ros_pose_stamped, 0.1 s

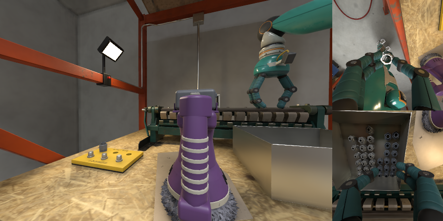R 564 -331 1121, 0 0 -100, 20 98 0, 38, tips 0 -28 145, 12 27 146, -12 27 147. L 273 284 1155, -3 -10 -99, 80 -60 3, 19, tips 0 18 145, 12 -19 147, -12 -16 147. Base. Camera 198 0 1105, 100 1 -1, 1 -100 0
right_pose: {position: {x: 0.5639, y: -0.3309, z: 1.1211}, orientation: {x: -0.099, y: -0.995, z: -0.002, w: 0.000}}
right_gripper: {position: 0.0381}
right_thumb: {thumb_x: 0.0000, thumb_y: -0.0283, thumb_z: 0.1454}
right_index: {index_x: 0.0115, index_y: 0.0268, index_z: 0.1464}
right_middle: {middle_x: -0.0115, middle_y: 0.0271, middle_z: 0.1468}
left_pose: {position: {x: 0.2731, y: 0.2838, z: 1.1547}, orientation: {x: 0.894, y: 0.445, z: -0.036, w: 0.037}}
left_gripper: {position: 0.0185}
left_thumb: {thumb_x: 0.0000, thumb_y: 0.0180, thumb_z: 0.1448}
left_index: {index_x: 0.0115, index_y: -0.0192, index_z: 0.1468}
left_middle: {middle_x: -0.0115, middle_y: -0.0160, middle_z: 0.1466}
base: {forward: 0.0000, left: 0.0000, turn_left: 0.000}

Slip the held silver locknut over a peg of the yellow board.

right_pose: {position: {x: 0.5644, y: -0.3296, z: 1.1208}, orientation: {x: -0.099, y: -0.995, z: -0.001, w: 0.001}}
right_thumb: {thumb_x: 0.0000, thumb_y: -0.0288, thumb_z: 0.1453}
right_index: {index_x: 0.0115, index_y: 0.0269, index_z: 0.1464}
right_middle: {middle_x: -0.0115, middle_y: 0.0273, middle_z: 0.1468}
left_pose: {position: {x: 0.2735, y: 0.2849, z: 1.1543}, orientation: {x: 0.894, y: 0.445, z: -0.036, w: 0.037}}
left_gripper: {position: 0.0036}
left_thumb: {thumb_x: 0.0000, thumb_y: 0.0125, thumb_z: 0.1429}
left_index: {index_x: 0.0115, index_y: -0.0130, index_z: 0.1457}
left_middle: {middle_x: -0.0115, middle_y: -0.0141, middle_z: 0.1459}
base: {forward: -0.0027, left: -0.0163, turn_left: -0.006}
